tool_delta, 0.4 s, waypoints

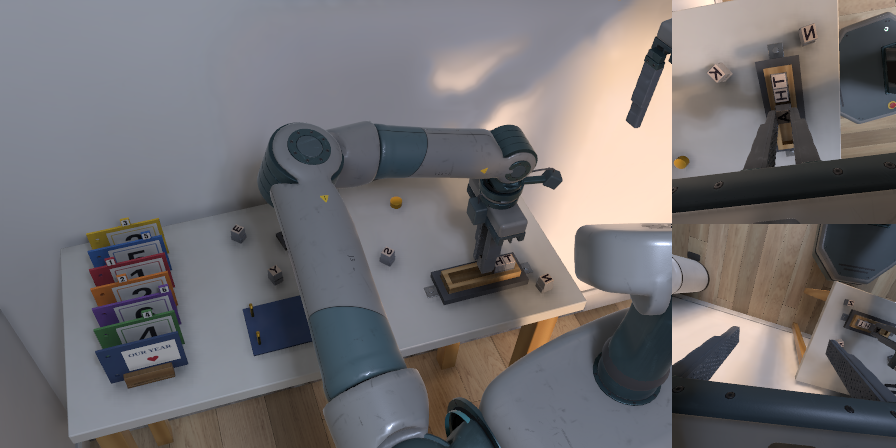R 533 771 918, 0 100 0, -90 0 -43, 128. L 251 1020 799, 0 100 0, 27 0 -96, 19. Base. Camera 1083, -1 76 66, 100 1 0

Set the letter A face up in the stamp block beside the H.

R500500500 L505500505500500500482 B500500500
